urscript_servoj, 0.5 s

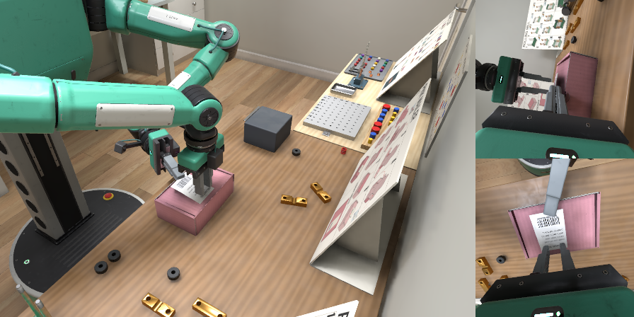R joints 101 13 -112 79 -75 73 61, 647 -14 89, -1 0 -100, -1 100 0, 22. L joints 79 26 -118 120 -26 -76 24, 569 -7 77, 91 -41 -12, -13 0 -99, 0. Torso joints 575. Base. Camera 992 -473 632, -38 68 -63, 86 50 2
servoj([1.7609, 0.2208, -1.9583, 1.3725, -1.3065, 1.2754, 1.0698]) # right
rq_move(204) # right
servoj([1.3702, 0.4616, -2.0623, 2.0900, -0.4537, -1.3201, 0.4214]) # left
rq_move(254) # left
set_torso([0.575])
set_base([0.000, 0.000, 0.0000])

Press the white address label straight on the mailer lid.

servoj([1.7358, 0.2153, -1.9697, 1.3751, -1.3256, 1.2524, 1.0744]) # right
servoj([1.3777, 0.4653, -2.0536, 2.0934, -0.4386, -1.3148, 0.4175]) # left
rq_move(224) # left
set_base([0.000, 0.000, -0.0001])
